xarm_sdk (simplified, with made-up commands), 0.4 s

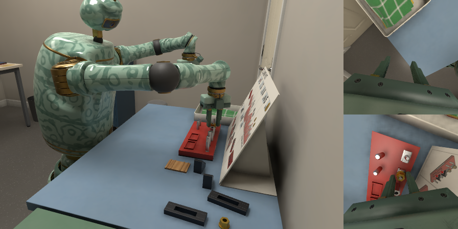R 613 -91 56, 0 0 -100, 96 27 0, 29. L 514 236 144, 0 -1 -100, -90 -44 0, 55. Base. Camera 467 -986 430, -2 93 -36, 100 3 2
right.set_servo_cartesian([613.4, -91.2, 55.7, -179.9, -0.3, 105.8])
right.set_gripper_position(225)
left.set_servo_cartesian([514.2, 235.7, 144.3, -180.0, -0.4, -63.8])
left.set_gripper_position(428)
base.move(0.0, 0.0, 0.0)

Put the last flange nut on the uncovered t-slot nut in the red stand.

right.set_servo_cartesian([609.5, -100.9, 92.4, -179.9, -0.3, 105.8])
left.set_servo_cartesian([514.0, 235.6, 144.4, -180.0, -0.4, -63.8])
base.move(0.1, -0.2, 0.0)
